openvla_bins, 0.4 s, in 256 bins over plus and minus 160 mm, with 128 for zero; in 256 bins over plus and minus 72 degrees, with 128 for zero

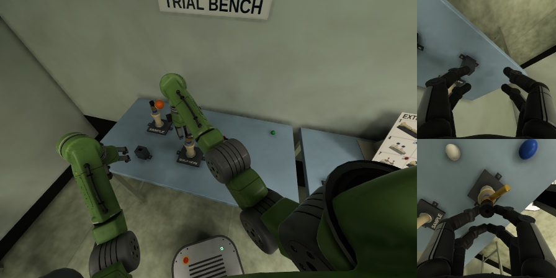R -117 -24 720, 0 61 79, 40 72 -56, 19, tips 18 -16 147, 18 19 147, -18 6 142, -18 -5 142. L -396 90 661, -18 25 95, -91 33 -26, 59, tips 18 38 147, 18 -37 147, -18 -38 147, -18 38 146. Base. Head -15 52. Camera 1576, 0 -62 -79

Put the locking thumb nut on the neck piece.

130 119 135 127 179 193 9 128 128 128 128 128 128 128 128 128 128 128 128 128 128 128 128 128 128 119 128 128 128 128 128 128 128 128 128 128 128 128 128 128 128 128 128
